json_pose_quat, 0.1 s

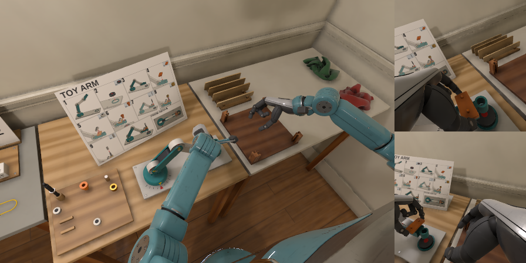R 489 -218 185, 0 57 -82, 100 -1 0, 29, tips 15 16 124, 15 77 125, 7 44 74. L 531 -52 99, 0 -39 -92, -100 1 -1, 35, tips 15 -12 124, 15 -79 125, 7 -45 63. Base. Camera 181 235 771, 49 -33 -81, -47 -88 7
{"right": {"position": [0.489, -0.218, 0.185], "rotation": [0.212, -0.678, -0.671, -0.213], "gripper": 0.029, "thumb": [0.015, 0.016, 0.124], "index": [0.015, 0.077, 0.125], "middle": [0.007, 0.044, 0.074]}, "left": {"position": [0.531, -0.052, 0.099], "rotation": [0.141, 0.689, -0.696, 0.144], "gripper": 0.035, "thumb": [0.015, -0.012, 0.124], "index": [0.015, -0.079, 0.125], "middle": [0.007, -0.045, 0.063]}, "base": [0.000, 0.000, 0.000]}

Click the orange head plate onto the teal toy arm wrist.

{"left": {"position": [0.532, -0.052, 0.092], "rotation": [0.140, 0.689, -0.696, 0.143], "gripper": 0.020, "thumb": [0.016, -0.029, 0.122], "index": [0.016, -0.062, 0.123]}}
